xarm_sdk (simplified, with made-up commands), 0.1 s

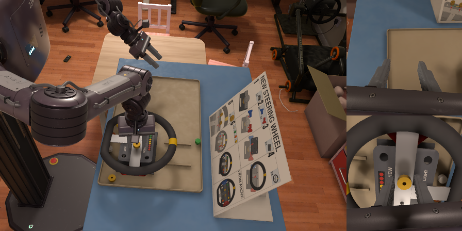R 441 -131 94, -1 0 -100, -99 -16 1, 34. L 479 263 132, 74 -11 -66, -14 -99 0, 48. Base. Camera 520 -713 919, 3 66 -75, 100 4 8
right.set_servo_cartesian([440.6, -130.7, 93.9, 179.7, 0.0, -80.7])
right.set_gripper_position(259)
left.set_servo_cartesian([478.6, 263.1, 132.1, 179.6, -48.7, -7.9])
left.set_gripper_position(370)
base.move(0.0, 0.0, 0.0)

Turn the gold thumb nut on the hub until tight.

right.set_servo_cartesian([440.5, -131.5, 94.3, 180.0, 0.3, -55.7])
left.set_servo_cartesian([478.6, 263.2, 132.3, 179.6, -48.7, -7.9])
base.move(-0.1, 0.1, 0.0)
